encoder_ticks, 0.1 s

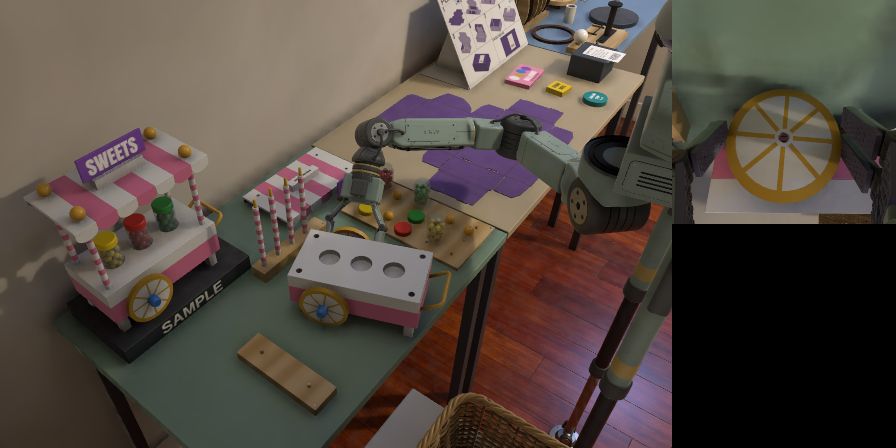R joints 55 77 -81 104 -64 75 124, 690 133 52, -14 69 -71, -98 -20 0, 98. Torso joints 601. Base. Camera 237 963 936, 38 -65 -66, -87 -49 -3
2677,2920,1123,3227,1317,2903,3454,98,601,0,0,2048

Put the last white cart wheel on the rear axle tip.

2674,2922,1124,3229,1317,2901,3458,89,601,0,0,2048
